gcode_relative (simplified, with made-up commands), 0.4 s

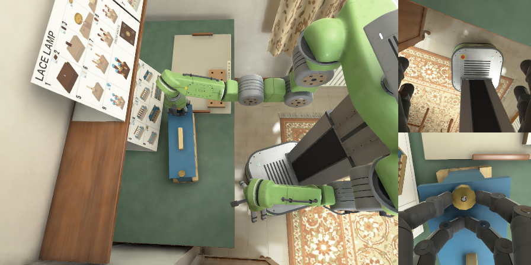R 553 -349 153, 0 0 -100, -96 29 0, 21, tips 18 -19 146, 18 18 146, -18 5 147, -18 -6 146. L 374 120 178, 1 0 -100, 0 -100 0, 126, tips 18 74 147, 18 -74 147, -18 -74 147, -18 74 147. Base. Camera 514 168 1213, -2 -34 -94, -96 27 -8

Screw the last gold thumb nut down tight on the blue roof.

T1 G91 G1 X9.6 Y-8.2 Z0.0 A0.2 B0.1 C-42.0 S6.5
